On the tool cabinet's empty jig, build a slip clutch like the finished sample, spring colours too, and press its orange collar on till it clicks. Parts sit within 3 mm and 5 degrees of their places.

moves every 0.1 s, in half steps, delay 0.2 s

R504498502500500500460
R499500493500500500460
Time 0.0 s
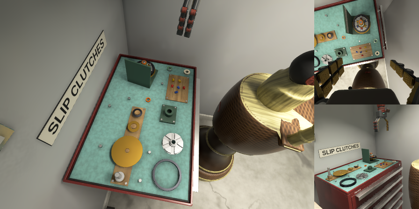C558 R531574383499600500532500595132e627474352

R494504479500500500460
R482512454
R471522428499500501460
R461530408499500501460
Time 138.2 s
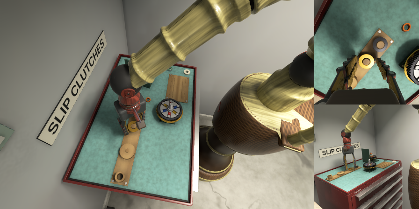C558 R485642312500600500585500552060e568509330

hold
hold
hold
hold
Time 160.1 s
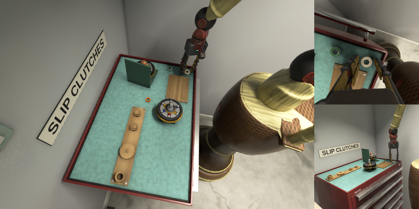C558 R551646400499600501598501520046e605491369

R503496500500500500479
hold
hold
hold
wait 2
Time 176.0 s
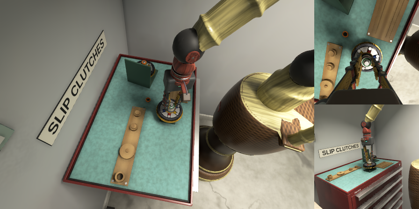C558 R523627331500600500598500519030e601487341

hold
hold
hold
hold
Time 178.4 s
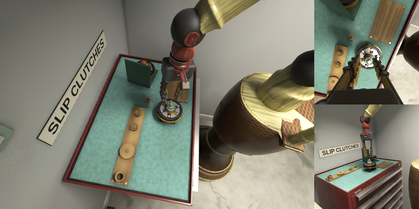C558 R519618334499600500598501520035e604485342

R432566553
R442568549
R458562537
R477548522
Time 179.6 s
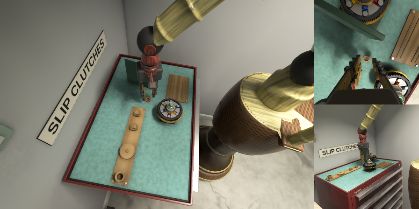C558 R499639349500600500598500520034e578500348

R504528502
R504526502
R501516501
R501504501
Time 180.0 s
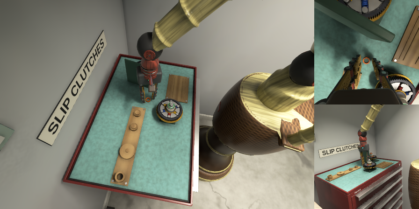C558 R499645349500600500598500520034e576502348

hold
hold
R503498500500500500478
hold
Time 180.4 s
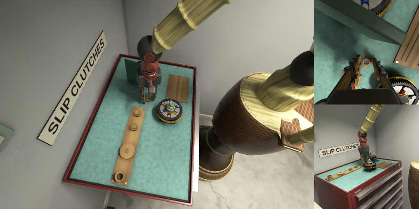C558 R499646349500600500598500520034e575503348

hold
hold
hold
hold
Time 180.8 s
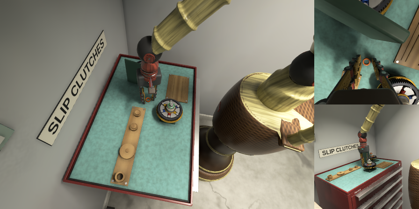C558 R499647349500600500598500520033e575503347

hold
hold
hold
hold
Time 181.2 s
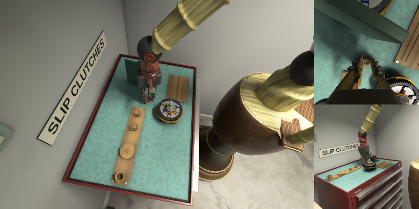C558 R499647349500600500598500520022e575503348

R503494503
R504482502
R506464500
R510436496
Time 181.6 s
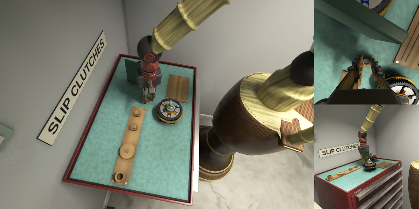C558 R499646349500600500598500520022e575503348

R517414489
R536404477
R552410465
R568428453
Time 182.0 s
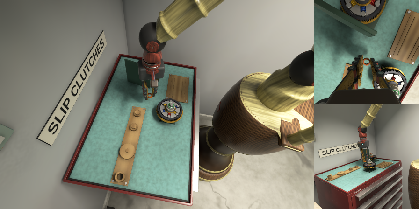C558 R501633348499600500598501520022e582497347

R578446446
R581466446
R574482450
R552502465499500499500
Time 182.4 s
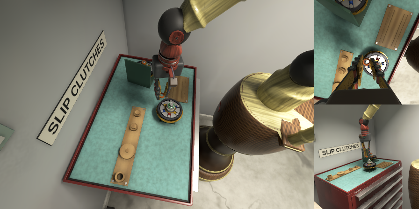C558 R514620337499600501598501520022e597487343

R528516483
R510516496
hold
hold
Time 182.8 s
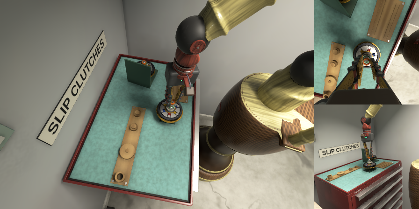C558 R523621331499600500598501520022e605485341

hold
hold
hold
R501500501
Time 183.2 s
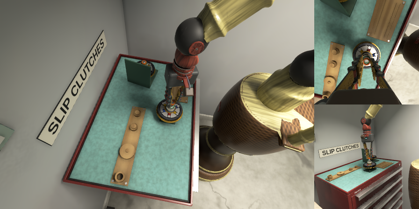C558 R523621331499600500598501520022e605485341

R501504501
R503506500
R503506500
R504508502
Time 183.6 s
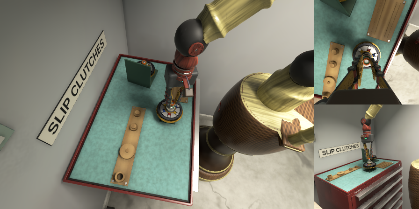C558 R523622331500600500598500520022e604485341

R503508503
R503508503
R504508502
R503508500
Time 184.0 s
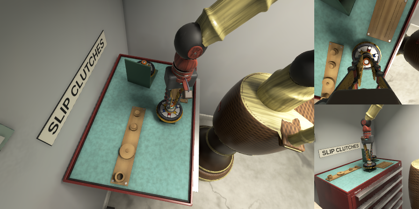C558 R523624331499600500598501520022e603486341

R504510502
R504516502
R504520502
R504520502
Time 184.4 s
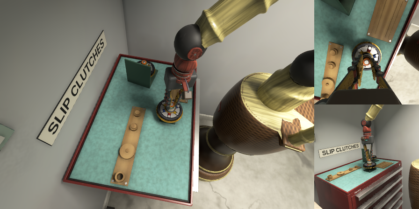C558 R523625331499600500598501520022e602486341

R504522502
hold
hold
hold
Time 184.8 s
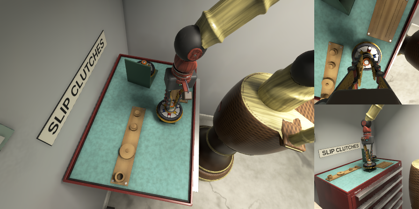C558 R523625331499600500598501519022e601487341

R504514502
R504510502
R503504503
R503500503
R503496503
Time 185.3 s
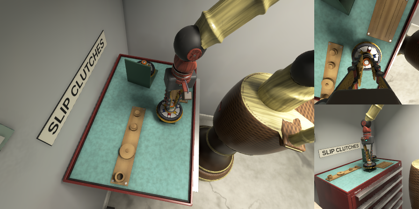C558 R523625331499600500598501519022e601487341

R504492502
R504490502
hold
R503488503
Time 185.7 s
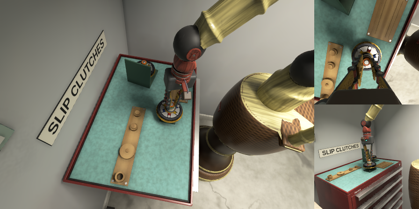C558 R523625331500600500598500520022e602486341

hold
hold
hold
R503492500
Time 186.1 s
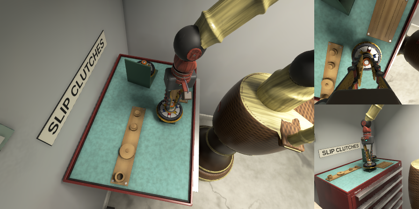C558 R523625331500600500598500520022e602486341

R503496500500500500514
hold
hold
hold
R503498500
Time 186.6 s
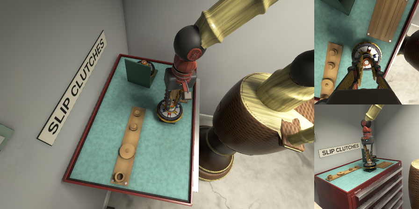C558 R523625331500600500598500520022e602486341

hold
R503496503500500500514
R503484503
R504466502
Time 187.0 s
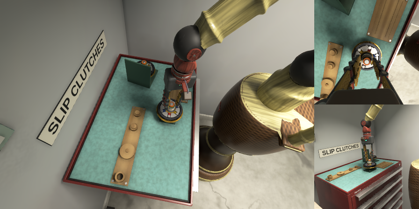C558 R523625330500600500598500520037e602486341

R513438502
R523416504
R541410506
R554418508
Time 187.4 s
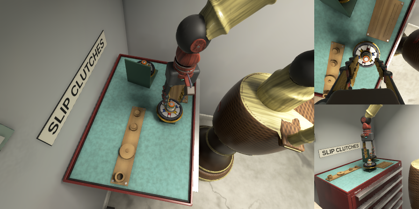C558 R524617331499600500598501520050e606484341

R549442509
R534464507
R517486503
hold
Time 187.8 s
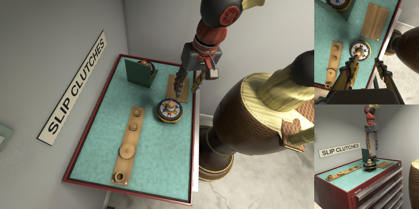C558 R533602332499600500598501520050e622478343

hold
hold
hold
hold
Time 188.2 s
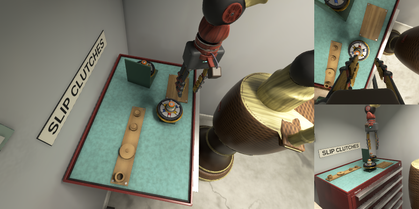C558 R534602332500600500598500520050e624478344

R504496502
R504496502
hold
hold
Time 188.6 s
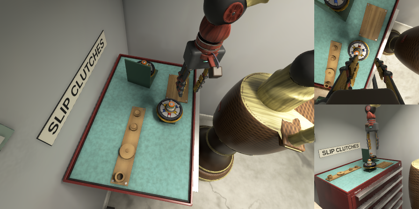C558 R534602332500600500598500520050e624478344

hold
hold
hold
hold
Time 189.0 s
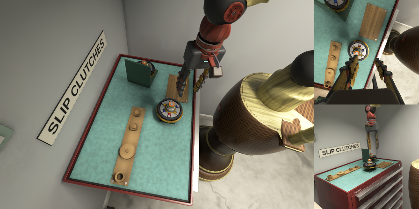C558 R534602332500600500598500520050e624478344

hold
hold
hold
hold
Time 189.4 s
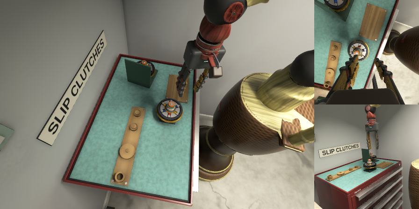C558 R534602332500600500598500520050e624478344

done
